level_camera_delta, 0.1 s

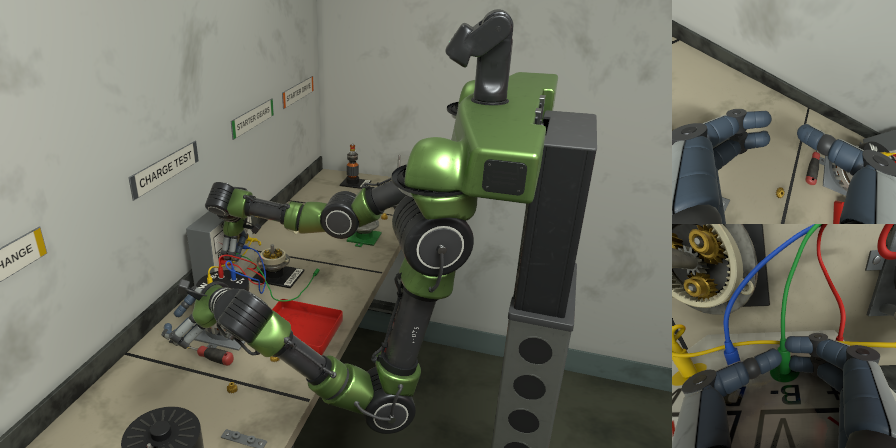R -314 871 1541, -4 100 1, -30 0 -96, 4, tips 0 -11 127, 12 9 130, -12 11 131. L -347 708 981, -81 54 23, 8 -29 95, 25, tips 0 22 129, 12 -21 130, -12 -21 130. Base. Camera 964, -1 44 90, 100 2 0

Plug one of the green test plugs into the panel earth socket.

R499498500500500499496t500508496i500493496m500491495 L500500500500500500501t500500500i500500500m500500500 B500500500
